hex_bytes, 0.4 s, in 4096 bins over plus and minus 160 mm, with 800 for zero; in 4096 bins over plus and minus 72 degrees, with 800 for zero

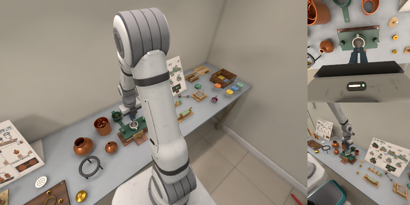R -127 630 472, 0 100 0, 81 0 59, 7. Base. Camera 790, 0 73 69, 100 0 0

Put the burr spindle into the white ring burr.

800800800800800800D13800800800
